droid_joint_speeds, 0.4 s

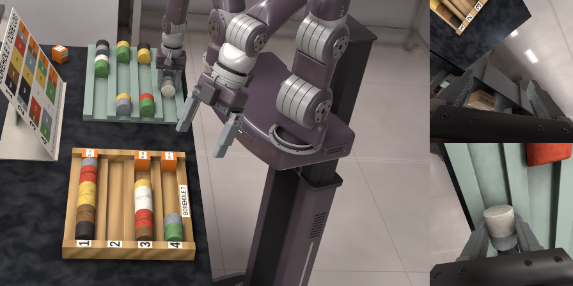R joints 87 30 57 84 0 9 23, 78 -503 891, 0 0 -100, 94 -33 0, 46. L joints 19 -4 -8 128 0 41 0, 378 297 1294, 37 13 -92, -32 95 0, 94. Torso joints 841. Base. Camera 922 1259 2080, -42 -70 -58, -89 43 13

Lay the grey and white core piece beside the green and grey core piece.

[-0.09, -0.55, 0.05, 0.29, 0.00, 0.21, 0.06, 0.65, 0.01, 0.00, 0.01, 0.00, 0.01, -0.02, -0.01, 0.00, 0.005, 0.000, 0.000, 0.000]
